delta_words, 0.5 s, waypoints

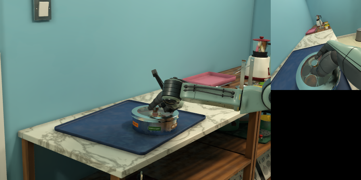R 100 465 1590, -53 60 59, 74 0 67, 23, tips 20 27 149, 20 85 150, 8 53 89, -13 48 80. Base. Camera 566, 1 24 97, 100 -3 0

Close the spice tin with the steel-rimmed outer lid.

R right 12 up 58 near 13 open 26t500482500i500517500m500499501r500500500
